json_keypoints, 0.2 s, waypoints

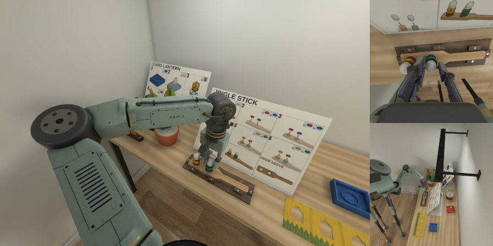R 595 -98 77, 0 0 -100, -61 -79 0, 33. Base. Camera 242 0 546, 78 0 -62, 0 -100 0
{"arm": {"points": [595.6, -97.6, 197.3, 611.3, -77.1, 77.2, 579.2, -118.6, 77.4]}, "base": [0.0, 0.0, 0.000]}

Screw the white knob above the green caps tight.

{"arm": {"points": [595.2, -97.5, 197.2, 600.1, -72.2, 77.1, 589.8, -123.7, 77.3]}, "base": [0.1, -0.1, 0.000]}
